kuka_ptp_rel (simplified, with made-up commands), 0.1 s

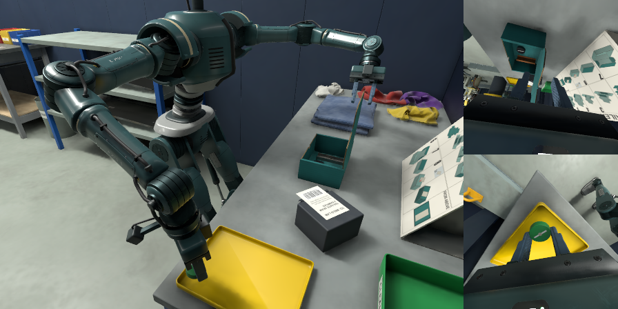R joints 56 89 -80 83 102 -62 -65, 360 -568 856, 9 12 -99, -80 60 0, 38. L joints 90 42 -94 66 129 -71 -75, 581 185 1011, 2 -64 -77, 100 0 3, 44. Torso joints 418. Base. Camera 594 -869 1341, -39 77 -50, 89 45 0

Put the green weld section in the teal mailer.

R: PTP_REL {A1 1.63, A2 1.60, A3 2.09, A4 4.16, A5 -1.89, A6 -2.86, A7 6.19}
R: GRIP(25.2)
L: PTP_REL {A1 -0.03, A2 0.07, A3 0.02, A4 0.02, A5 0.03, A6 0.00, A7 -0.07}
